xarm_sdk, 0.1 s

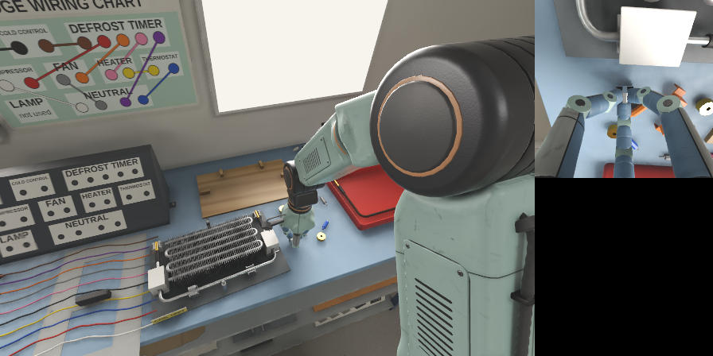R 390 -5 32, 0 0 -100, 92 -40 0, 3, tips 0 -9 146, 9 6 146, -7 4 146. Base. Camera 55 185 633, 69 -22 -69, -30 -95 0
arm.set_servo_cartesian([389.7, -5.1, 32.4, 179.9, -0.1, 66.7])
arm.set_gripper_position(17)
arm.move_thumb(0.0, -8.8, 146.1)
arm.move_index(9.2, 6.0, 146.4)
arm.move_middle(-7.3, 4.5, 145.5)
base.move(0.0, 0.0, 0.0)

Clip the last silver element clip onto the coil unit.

arm.set_servo_cartesian([389.7, -5.1, 51.4, 179.9, -0.1, 66.7])
arm.set_gripper_position(0)
arm.move_thumb(0.0, -1.8, 142.9)
arm.move_index(-0.3, -1.1, 140.6)
arm.move_middle(0.0, 0.4, 141.0)
base.move(0.0, -0.1, 0.0)
